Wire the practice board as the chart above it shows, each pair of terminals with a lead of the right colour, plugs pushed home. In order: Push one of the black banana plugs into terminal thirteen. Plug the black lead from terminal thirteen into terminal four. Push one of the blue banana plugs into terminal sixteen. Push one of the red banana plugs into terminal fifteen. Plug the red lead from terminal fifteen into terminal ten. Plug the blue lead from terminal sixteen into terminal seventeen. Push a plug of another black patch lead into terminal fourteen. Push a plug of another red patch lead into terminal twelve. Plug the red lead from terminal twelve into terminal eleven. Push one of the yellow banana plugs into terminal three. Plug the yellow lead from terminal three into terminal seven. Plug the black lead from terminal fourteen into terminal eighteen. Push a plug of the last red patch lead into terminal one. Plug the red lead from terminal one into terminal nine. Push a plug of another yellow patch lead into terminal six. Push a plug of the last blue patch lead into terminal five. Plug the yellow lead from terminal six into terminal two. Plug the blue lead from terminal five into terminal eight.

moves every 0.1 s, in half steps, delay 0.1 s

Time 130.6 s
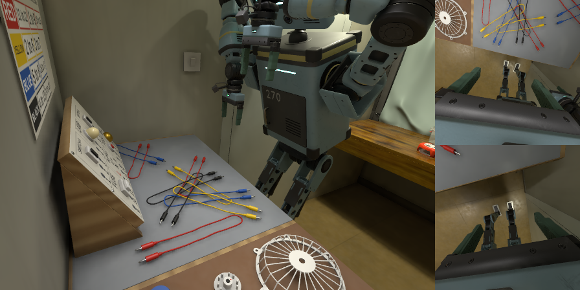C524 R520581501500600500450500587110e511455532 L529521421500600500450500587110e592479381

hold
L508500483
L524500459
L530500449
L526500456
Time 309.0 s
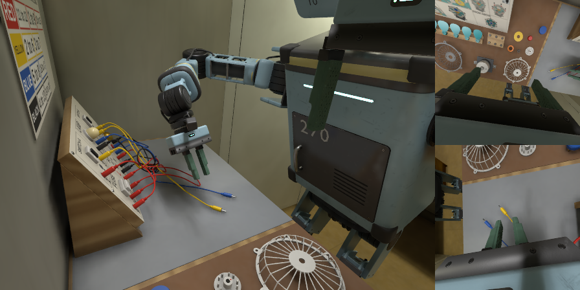C524 R497586384542585469427511433022e479520476 L538521298500600500451500587110e603483262

R540548486480448495500
R525540491486460493500
R514526496493476496500
R506516498496490499500
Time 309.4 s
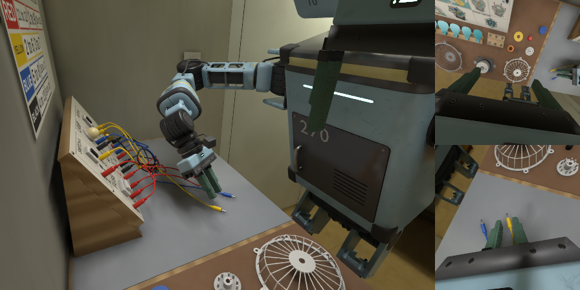C524 R507597381556579476458502409022e477529468 L538521298500600500451500587110e603484262

R500508500
hold
hold
R500500500
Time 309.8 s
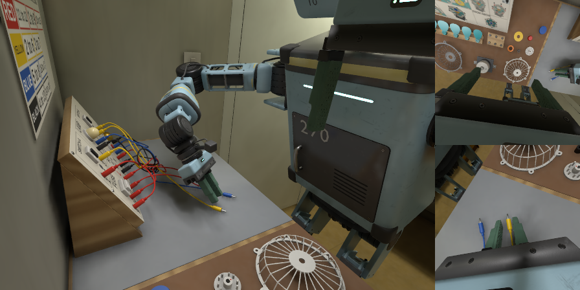C524 R508600381557579477463500407022e477531467 L538521298500600500451500587110e603484262

hold
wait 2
R498516499500502500500
R498534499e498508492
R500538500
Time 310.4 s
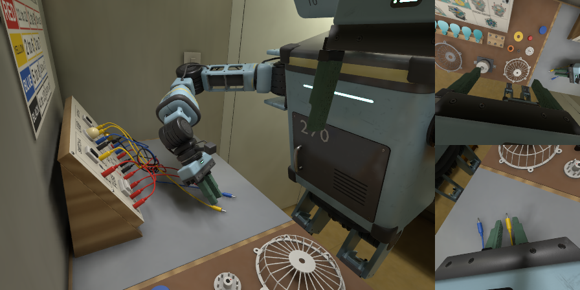C524 R507602380557579476462500408022e477532467 L538521298500600500451500587110e603484262

R500532500
R500524500
R500516500
hold
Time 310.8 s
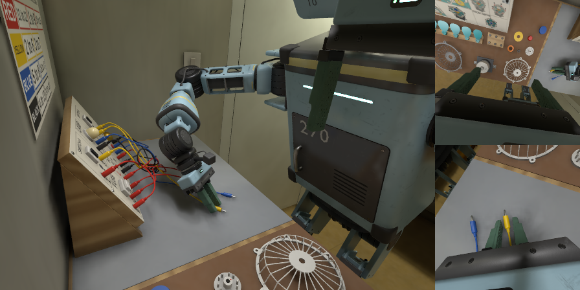C524 R507608380557579476462500408022e477534465 L538521298500600500451500587110e603484262

R500504500
R500504500500502500478
hold
hold
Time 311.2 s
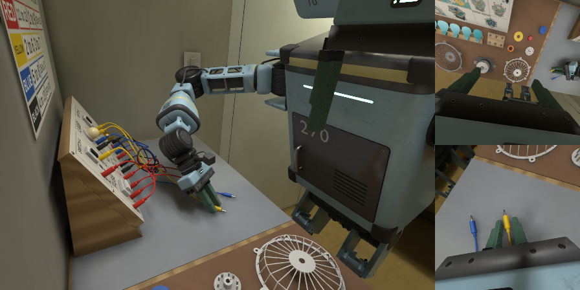C524 R507608380557579476461500408014e477535465 L538521298500600500451500587110e603484262

hold
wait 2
R500492500
R500476500502502501500
R495448497503512503500
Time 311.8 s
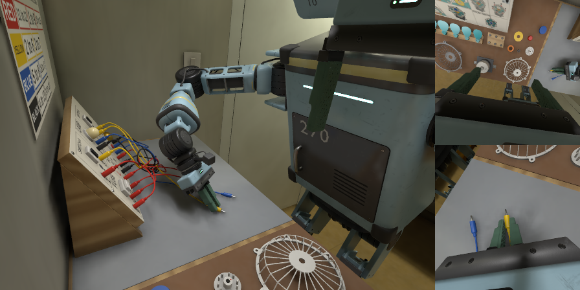C524 R507608380557579476461500408010e477535465 L538521298500600500451500587110e603484262

R490428494503528505500e504454530
R483414492504544509500e509442541
R475410492507556511500e513438542
R468410490509564510500
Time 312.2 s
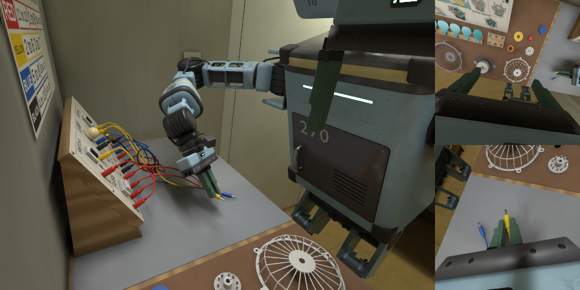C524 R505593379548582468443500418010e478526471 L538521298500600500451500587110e603484262

R463414491511564510500
R454416489513564509500
R447418489514566507500e506442500
R441422488516566504500e504440491
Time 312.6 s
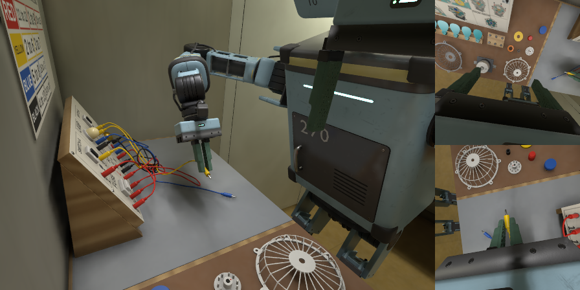C524 R497574377522588458412500453010e480513477 L538521298500600500451500587110e603484262

R435426490515564502500e503446481
R431432489515564500500e502446468
R424442487515564500500
R415454485516564498500
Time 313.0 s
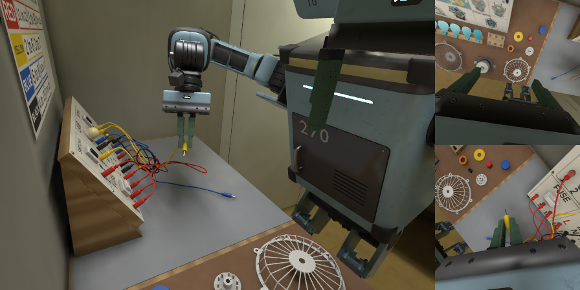C524 R483558375501593462400501500010e481501473 L538521298500600500451500587110e603484262

R411464484515564496500
R411484482514564496500e495472439
R411506482513564495500e492482432
R418530480513564493500e490496430
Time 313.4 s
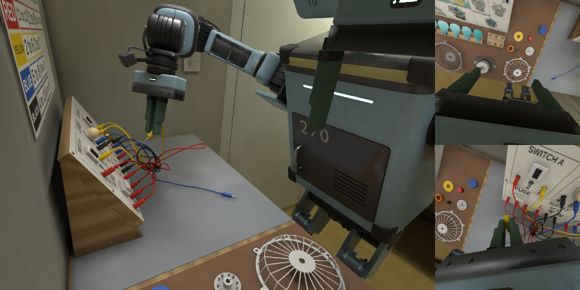C524 R464550371489596476412501547010e480493461 L538521298500600500451500587110e603484262

R429550481510562491500e488510429
R450552484508552492500e491516442
R471550491507540494500
R484530494501522498500
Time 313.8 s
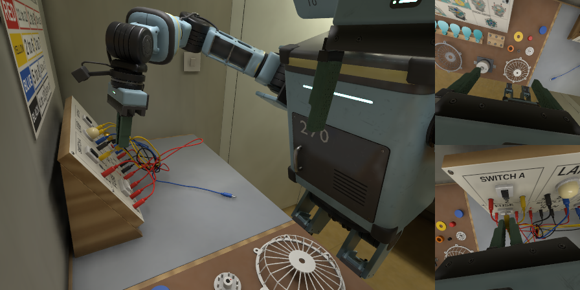C524 R449559368488599490441501581010e478495447 L538521298500600500450500587110e603484262

R493522498499510498500
R498510499
hold
hold
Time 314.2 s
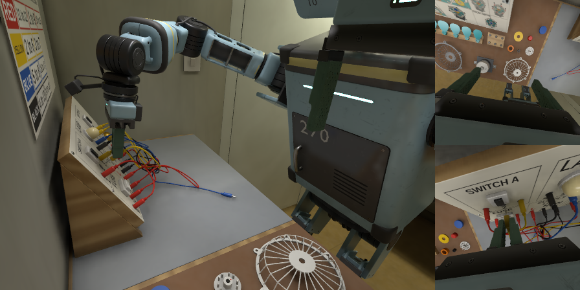C524 R447564367489599492451501587010e477497444 L538521298500600500451500587110e603484262

hold
hold
hold
hold
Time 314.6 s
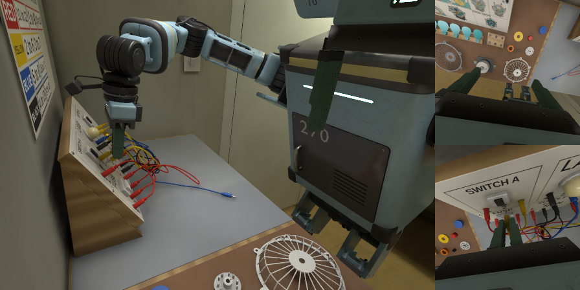C524 R447564367489599492451501587010e477497444 L538521298500600500451500587110e603484262

hold
hold
hold
hold
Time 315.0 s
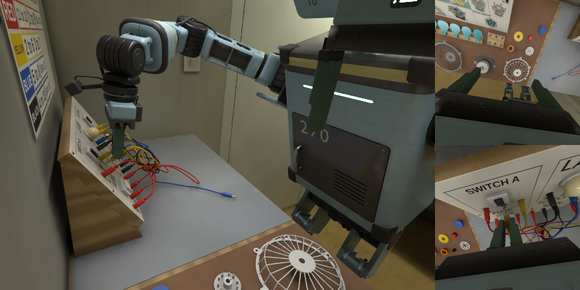C524 R447564367489599492451501587010e477497444 L538521298500600500451500587110e603484262

hold
hold
R497504495499498502500
R491506490497496503500
R489508490
